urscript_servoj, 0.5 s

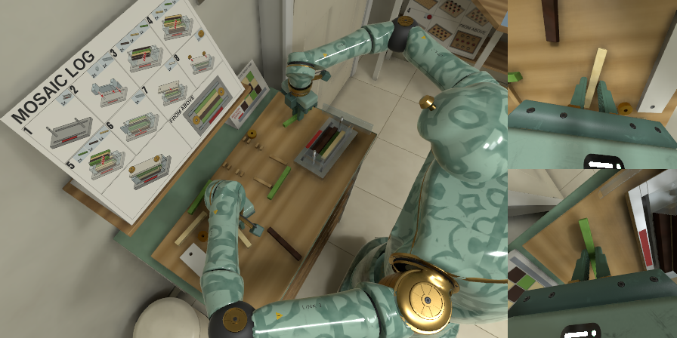R joints 103 37 -92 92 -125 106 -49, 565 -184 55, 0 0 -100, -94 33 0, 12. L joints 117 46 -112 104 122 -89 62, 525 233 44, 0 -1 -100, 33 94 -1, 21. Torso joints 208. Base. Camera 248 451 972, 32 -38 -87, -84 -54 -7
servoj([1.7927, 0.6403, -1.5985, 1.6055, -2.1799, 1.8419, -0.8495]) # right
rq_move(227) # right
servoj([2.0340, 0.8005, -1.9613, 1.8085, 2.1217, -1.5512, 1.0879]) # left
rq_move(206) # left
set_torso([0.208])
set_base([0.000, 0.000, 0.0000])

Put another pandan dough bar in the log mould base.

servoj([1.9157, 0.6601, -1.5682, 1.8921, -2.1164, 1.9588, -0.8457]) # right
rq_move(229) # right
servoj([2.0336, 0.8001, -1.9612, 1.8076, 2.1216, -1.5510, 1.0874]) # left
set_base([0.000, 0.000, 0.0001])
